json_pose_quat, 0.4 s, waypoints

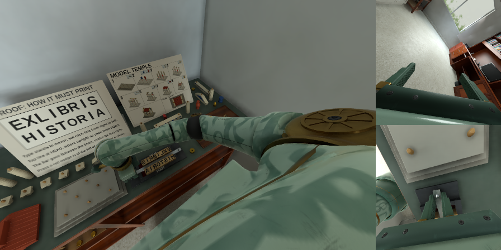R 408 28 818, -1 -1 -100, 99 -11 -1, 15. L -32 376 626, -91 34 -25, 11 75 65, 110. Base. Head -38 51. Camera 121 -47 1381, 49 -39 -78, -62 -79 0
{"right": {"position": [0.408, 0.028, 0.818], "rotation": [0.001, 0.746, 0.665, -0.007], "gripper": 0.015}, "left": {"position": [-0.032, 0.376, 0.626], "rotation": [0.522, 0.148, -0.776, -0.321], "gripper": 0.110}, "base": [0.000, 0.000, 0.000], "head": [-0.663, 0.893]}

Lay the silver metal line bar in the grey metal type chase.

{"right": {"rotation": [0.000, 0.747, 0.665, -0.006], "gripper": 0.026}}
